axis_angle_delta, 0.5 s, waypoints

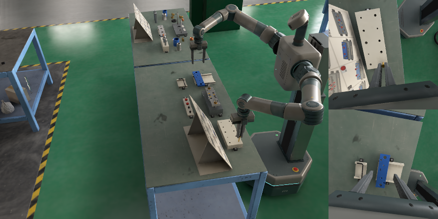R 635 -360 164, 0 0 -100, -100 -6 0, 76. L 513 418 86, 0 0 -100, -100 -4 0, 11. Base. Camera 1010 1671 1360, -3 -78 -63, -100 8 -5

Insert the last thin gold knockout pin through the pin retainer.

right position: 0.0 0.0 0.0
left position: 0.2 -0.8 6.7; rotation: 0.53 -0.85 0.02 0.1; gripper: 0.0
base: 0.0 0.0 0.0
